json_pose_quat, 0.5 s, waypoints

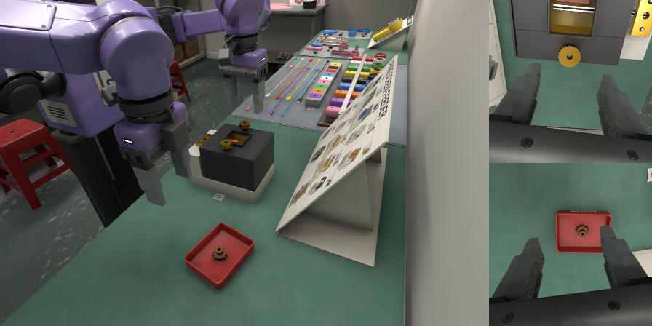R 465 -270 962, 0 0 -100, 0 100 0, 60. L 463 22 972, 1 0 -100, -99 10 -1, 60. Base. Camera 729 -513 1244, -37 71 -60, 90 43 -5
{"right": {"position": [0.465, -0.270, 0.962], "rotation": [0.001, -0.001, -1.000, -0.001], "gripper": 0.060}, "left": {"position": [0.463, 0.022, 0.972], "rotation": [0.003, -0.669, 0.743, -0.001], "gripper": 0.060}, "base": [0.000, 0.000, 0.000]}

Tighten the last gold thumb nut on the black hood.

{"right": {"position": [0.465, -0.270, 0.963]}, "left": {"position": [0.455, 0.077, 1.015], "rotation": [0.000, -0.861, 0.509, 0.001]}}
